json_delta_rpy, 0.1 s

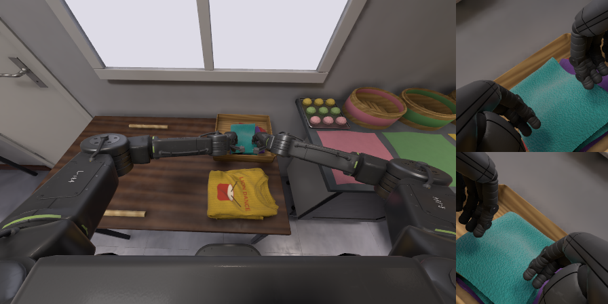R 557 -124 835, 14 19 -97, 98 13 16, 28, tips 12 19 105, 18 60 105, 3 60 106, -11 60 102, -23 61 92. L 560 -32 835, 12 -25 -96, -98 12 -15, 28, tips 12 -19 104, 17 -59 105, 3 -60 105, -10 -60 102, -23 -61 91. Base. Head 0 54. Camera 127 -1 1384, 59 0 -81, 0 -100 0

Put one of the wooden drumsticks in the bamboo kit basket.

{"right": {"position": {"x": 0.2, "y": 0.0, "z": 2.4}}, "left": {"position": {"x": -0.3, "y": 0.0, "z": 2.5}}}
